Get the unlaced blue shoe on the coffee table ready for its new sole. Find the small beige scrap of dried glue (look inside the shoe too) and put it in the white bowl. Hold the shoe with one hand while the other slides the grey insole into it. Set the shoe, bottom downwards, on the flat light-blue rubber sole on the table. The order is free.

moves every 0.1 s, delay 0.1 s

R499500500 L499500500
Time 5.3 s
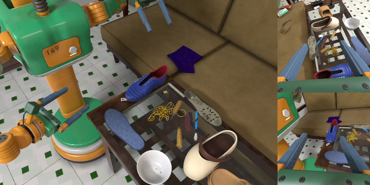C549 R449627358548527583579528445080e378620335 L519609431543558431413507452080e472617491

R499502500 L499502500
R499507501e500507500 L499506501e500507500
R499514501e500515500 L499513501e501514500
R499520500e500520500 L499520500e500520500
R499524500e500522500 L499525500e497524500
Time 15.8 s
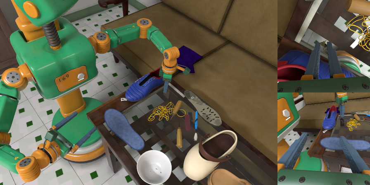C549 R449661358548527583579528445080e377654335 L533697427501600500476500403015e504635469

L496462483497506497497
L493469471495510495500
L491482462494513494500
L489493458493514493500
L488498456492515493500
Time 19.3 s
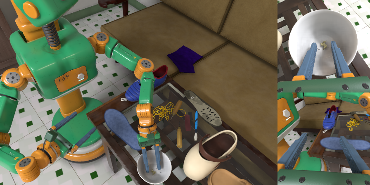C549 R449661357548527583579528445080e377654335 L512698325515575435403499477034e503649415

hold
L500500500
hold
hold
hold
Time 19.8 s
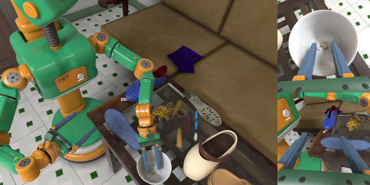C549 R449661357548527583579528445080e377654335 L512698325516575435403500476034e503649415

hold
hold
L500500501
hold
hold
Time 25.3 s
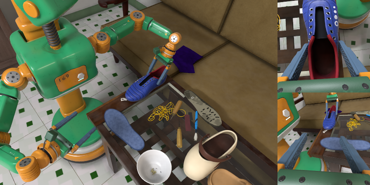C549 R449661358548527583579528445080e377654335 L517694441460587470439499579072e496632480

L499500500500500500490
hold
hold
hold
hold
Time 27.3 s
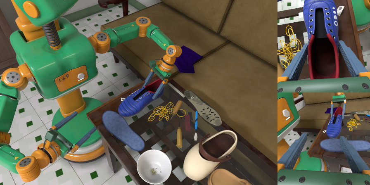C549 R449661358548527583579528445080e377654335 L511693417457586473446500584072e503635471

hold
hold
L499500500
hold
hold
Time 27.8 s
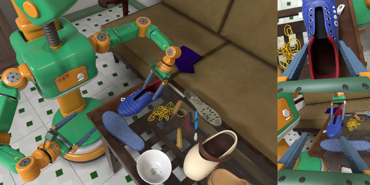C549 R449661358548527583579528445080e377654335 L511694417457586473446500584072e503635471

hold
hold
hold
hold
hold
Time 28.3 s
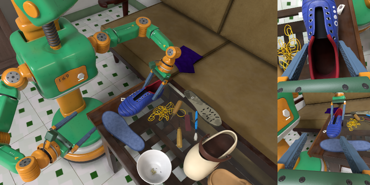C549 R449661358548527583579528445080e377654335 L511694417458586473446500584072e503635471

L499500500500500500510
hold
hold
hold
L500497501
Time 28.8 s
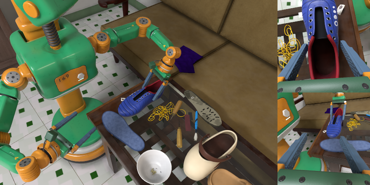C549 R449661358548527583579528445080e377654335 L511694417457586473446499584080e503635471

L502490502
L504482502
L507473503
R500500501 L510468504499498500496
R504501505499501500500 L516474500498492500500
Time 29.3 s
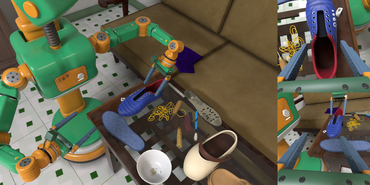C549 R449661358548527583579528445080e377654335 L513685418458586473445500584079e503634471

R508503510498502500500 L522484496497487501495
R513506515497503500500 L524494493496484501500
R518507519496503500500 L524500492496483500496
R521508523495504500500 L524503492496482500500
R522508524494504501500 L524504492496482501496
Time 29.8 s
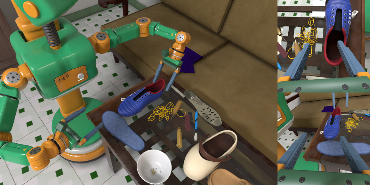C549 R456663365552532580576525440080e378656335 L525679416465583457426503567067e504634470

R522508524494505500500 L524504492496482500500
R522508523495505500500 L525504492496482500495
R522508523495505500500 L525503492496481500500
R522508524495504500500 L526503492496481500496
R522508524495504500500 L525504493496482500500
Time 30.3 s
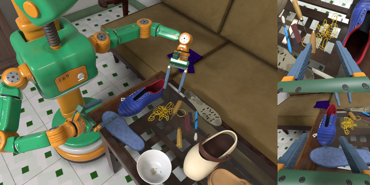C549 R469668378557540572571519432080e384657335 L538681411480579442408505539054e504635469

R522508524494505500500 L525504493496482500496
R522508523494505500500 L526503493496481500500
R522508523495505500500 L526503493495481500495
R522508523495505500500 L525503494496481500500
R522508524494505500500 L526503494496482500496
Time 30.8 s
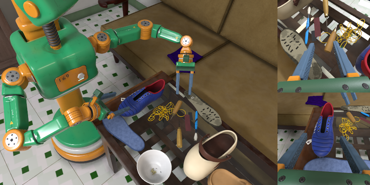C549 R482672391562547563565513425080e396657336 L552683407499573432400505507045e505636467

R522507523494505500500 L526503494496482500500
R522507523495505500500 L525504494496481500496
R522508523495504500500 L525503495496481500500
R522508522494504500500 L526503495496482500495
R521507521494505499500 L526505494496482500500
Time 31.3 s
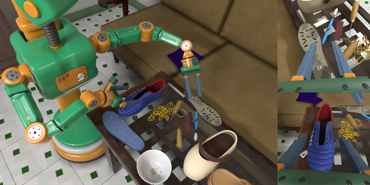C549 R494677404566554553559506420080e412656343 L566685404521569430404502474032e506637466

R519506520495505499500 L525508493496482500493
R515505515496503500500 L523514491496485499500
R510503510498502500500 L519520489498489499497
R505501505 L513521490
R501500501499501499500 L507517493
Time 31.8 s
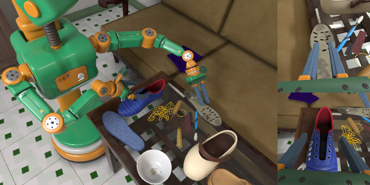C549 R502679412568557545555501416080e423656352 L577692398537565433413499451022e508642459

R499500500 L502510496500499499500
hold
hold
hold
hold
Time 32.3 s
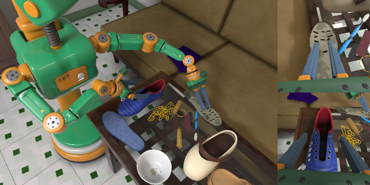C549 R503679412569557544554500416080e423656352 L579696397538565434413500450022e509645454

hold
L498498499
hold
hold
R498500500
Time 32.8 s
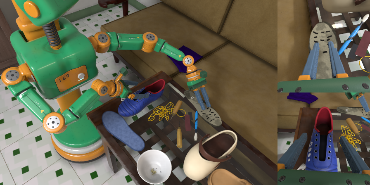C549 R503679412569557544554500416080e423656352 L579696397538564434413500450022e509645455

L499500500
L499502500
L498503500
L498503500
L499503500
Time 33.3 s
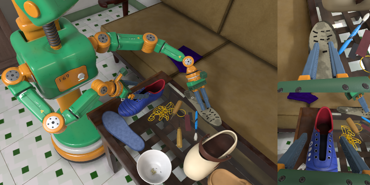C549 R502679412569557544554500416080e423656352 L579697397538564434413500450022e509645454

L499504500
L499504501
L498503501
L498503500
L499503500
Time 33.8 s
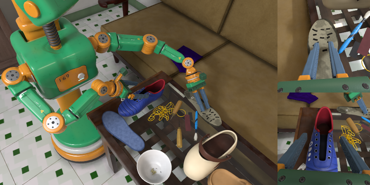C549 R502679412569557544554500416080e423656352 L579699397538564434413500450022e509646453

L499504500
L498504500
L499499500
hold
hold
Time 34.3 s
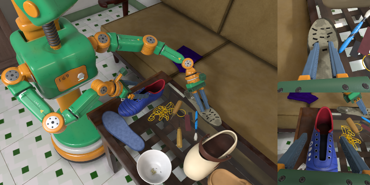C549 R502680412569557544554500416080e423656352 L579700397538564434413500450022e509647453

hold
hold
hold
R502506502 L494500502
R504513503499500501500 L489500504
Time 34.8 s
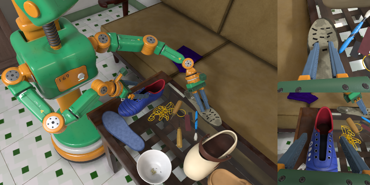C549 R503680412569557544554500416080e423657353 L578700397538564434413500450022e509647454

R506517505499499502500 L487500506
R508518505499499502500 L487500506
R509517505499500501500 L487501505
R508514506 L488500504
R508512506 L492495503
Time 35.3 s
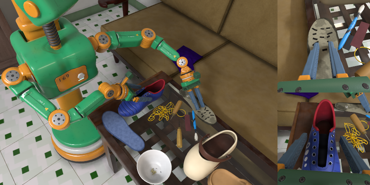C549 R507690415567560544555500417080e426659358 L572700400539564434414500450022e507643462

R508510505 L497490500500501501516
R507509504 L502490494500502501500
R506508504499500500460 L506494489500504500522
R504505503500500500460 L507498488500504499500
R501502500500501500460 L506500489499504499500
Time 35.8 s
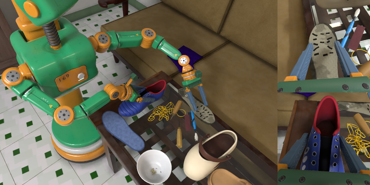C549 R511694418567560544555500417074e428660362 L573697397536565432412500453052e508643460

R500502500500500500490 L504501493
R500502500500500500490
R500502500500500500490
hold
hold
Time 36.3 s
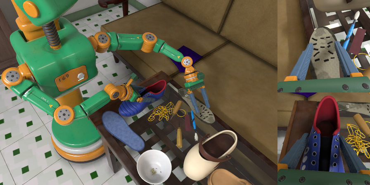C549 R511694418567560544555500417073e428659363 L575697395534564431410500456052e509646455

hold
hold
L500500501
hold
hold
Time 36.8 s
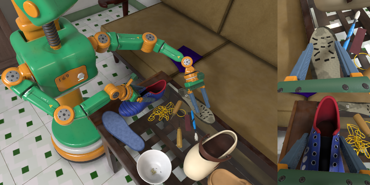C549 R511694418567560544555500417073e428660363 L575697395534564431410500455052e509646455

hold
L498503501500501500500
L497506502500502500500
L498507502
L499506501
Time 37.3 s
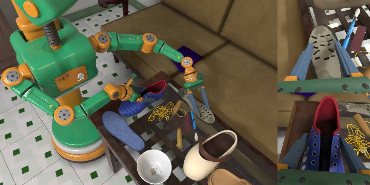C549 R511694418567560544555500417073e428660363 L574699396533564430410500457052e509646455

L499505500
L499505500
hold
L499505500
hold
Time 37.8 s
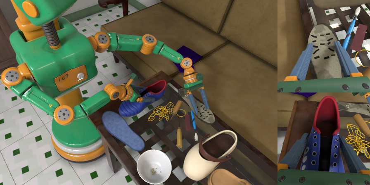C549 R511694418567560544555500417073e428659363 L574700396533563430410500457052e509648454

hold
L499505500502500501490
L499505500502500501490
L499505500501500501490
L499505500501500501490
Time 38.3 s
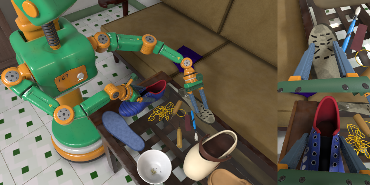C549 R511694418567560544555500417073e428659363 L574700396533564430410500457043e509648454

L499505500501500501490
L499505499501501501490
L499505499501501501490
L498505499501500501490
L498505499501500500490
